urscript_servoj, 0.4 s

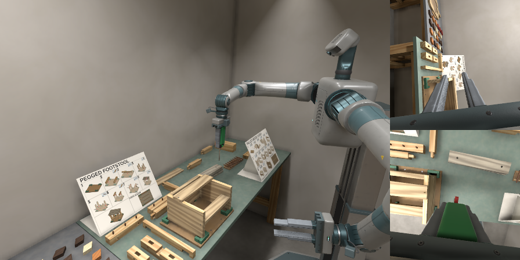R joints 90 18 -96 93 89 -83 97, 612 -21 339, 1 1 -100, -37 -93 -1, 42. L joints 143 94 125 121 -89 -86 -124, 306 507 260, 99 0 -11, 11 0 99, 34. Torso joints 928. Base. Camera 406 1206 823, 27 -91 -31, -96 -28 1
servoj([1.5633, 0.3133, -1.6783, 1.6248, 1.5468, -1.4487, 1.6914]) # right
rq_move(172) # right
servoj([2.4935, 1.6373, 2.1811, 2.1090, -1.5604, -1.4948, -2.1657]) # left
rq_move(186) # left
set_torso([0.928])
set_base([0.000, 0.000, 0.0000])

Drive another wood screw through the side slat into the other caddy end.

servoj([1.5604, 0.5367, -1.7160, 1.8125, 1.5243, -1.4178, 1.6488]) # right
rq_move(192) # right
servoj([2.4929, 1.6359, 2.1810, 2.1098, -1.5596, -1.4962, -2.1652]) # left
set_base([0.000, 0.000, -0.0004])
